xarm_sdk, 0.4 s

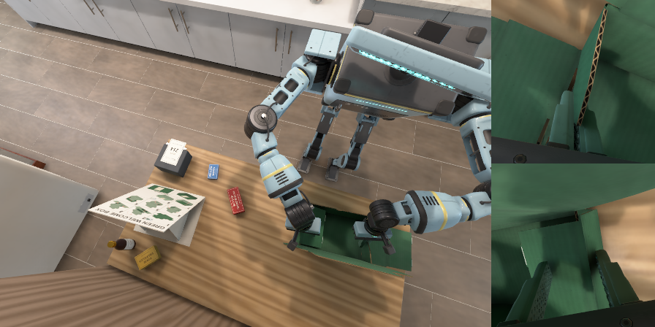R 639 -108 879, 11 29 -95, 12 -95 -28, 48. L 607 114 825, 40 12 -91, 26 -96 -1, 2. Base. Camera 742 -244 1771, -31 -18 -94, -33 94 -7
right.set_servo_cartesian([639.1, -108.0, 879.0, -163.7, -7.9, 5.0])
right.set_gripper_position(368)
left.set_servo_cartesian([606.9, 114.3, 824.7, -179.3, -24.9, 15.0])
left.set_gripper_position(16)
base.move(0.0, 0.0, 0.0)

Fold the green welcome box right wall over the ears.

right.set_servo_cartesian([640.1, -103.5, 865.4, -177.7, -15.9, 5.0])
left.set_servo_cartesian([606.4, 113.5, 821.0, -179.6, -25.1, 15.0])
left.set_gripper_position(0)
base.move(0.1, 0.0, 0.0)
